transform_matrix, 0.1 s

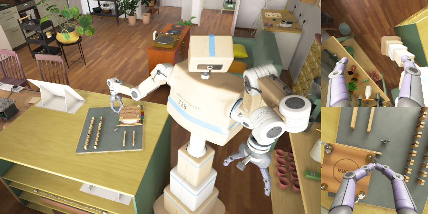R 165 -671 131, 15 27 -95, 87 -50 -1, 0, tips 0 -9 146, 0 7 146. L 339 423 615, 0 0 -100, 0 -100 0, 126, tips 0 75 146, 0 -74 147. Base. Camera 816 540 1241, -53 -57 -63, -73 68 -1
right matrix: 0.476 0.867 0.148 0.165 0.823 -0.499 0.272 -0.671 0.309 -0.007 -0.951 0.131; gripper: 0.000; thumb: 0.000 -0.009 0.146; index: 0.000 0.007 0.146
left matrix: 1.000 0.000 -0.002 0.339 0.000 -1.000 0.000 0.423 -0.002 0.000 -1.000 0.615; gripper: 0.126; thumb: 0.000 0.075 0.146; index: 0.000 -0.074 0.147
base: 0.000 0.000 0.000

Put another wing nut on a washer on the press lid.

right matrix: 0.474 0.867 0.156 0.162 0.823 -0.499 0.270 -0.669 0.312 0.000 -0.950 0.128; thumb: 0.000 -0.002 0.142; index: 0.000 -0.003 0.141
